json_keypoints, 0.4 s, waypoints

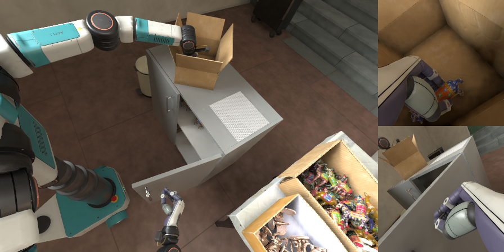R 345 -292 312, -7 94 -34, 100 7 0, 0, tips 14 43 120, 21 54 121, 4 51 123, -13 51 119, -28 54 107. L 760 161 412, -8 -31 -95, -64 -71 29, 19, tips 16 -27 122, 21 -62 122, 4 -60 123, -13 -60 119, -27 -56 107. Camera 303 -391 1059, 34 36 -87, 84 -53 11
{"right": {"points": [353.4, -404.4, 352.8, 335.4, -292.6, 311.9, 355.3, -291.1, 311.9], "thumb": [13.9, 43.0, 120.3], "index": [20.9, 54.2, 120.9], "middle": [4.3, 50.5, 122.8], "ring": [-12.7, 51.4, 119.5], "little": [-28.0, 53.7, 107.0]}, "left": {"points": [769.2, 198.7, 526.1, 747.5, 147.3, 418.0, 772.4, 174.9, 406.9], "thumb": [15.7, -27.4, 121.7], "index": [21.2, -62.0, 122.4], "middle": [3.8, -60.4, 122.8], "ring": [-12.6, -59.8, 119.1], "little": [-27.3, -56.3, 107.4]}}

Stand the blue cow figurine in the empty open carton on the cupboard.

{"right": {"thumb": [13.0, 43.8, 119.5], "index": [20.6, 53.3, 120.9], "middle": [4.4, 49.7, 122.5], "ring": [-12.7, 51.2, 119.5], "little": [-27.8, 53.2, 106.9]}, "left": {"points": [769.4, 198.9, 521.3, 752.5, 152.9, 411.1, 767.9, 169.9, 404.2], "thumb": [17.6, -51.8, 112.7], "index": [20.4, -48.3, 118.4], "middle": [4.3, -53.0, 119.7], "ring": [-12.5, -57.5, 118.3], "little": [-27.2, -56.3, 107.5]}}
